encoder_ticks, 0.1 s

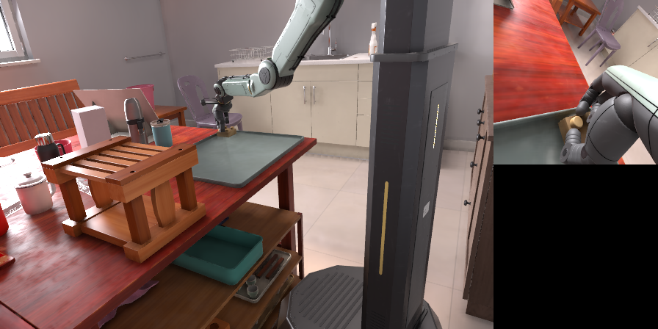R joints 10 37 49 -19 -51 31, 796 -162 28, 1 -1 -100, 83 -56 2, 13, tips 22 34 129, 23 79 130, 8 53 90, -13 48 80. Torso joints 651. Base. Camera -409 901 469, 66 -66 -36, -73 -68 -9
2163,2465,2600,1836,1466,2401,13,22,34,129,23,79,130,8,53,90,-13,48,80,651,0,0,2048

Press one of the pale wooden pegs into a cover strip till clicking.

2163,2465,2598,1835,1468,2402,5,22,39,129,24,71,130,8,53,90,-13,49,80,651,0,0,2048
